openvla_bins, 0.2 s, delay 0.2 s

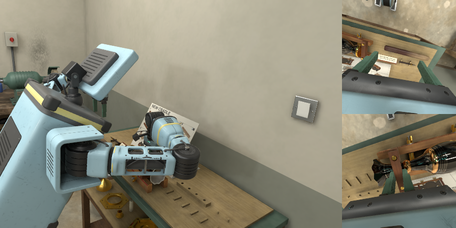R -84 222 1202, -7 95 30, -55 -29 78, 19. L -390 -10 1428, -6 95 29, -62 -26 74, 104. Base. Camera 1487, 7 -95 -30

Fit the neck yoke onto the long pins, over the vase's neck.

129 127 128 128 128 128 1 128 128 128 128 128 128 240 128 128 128
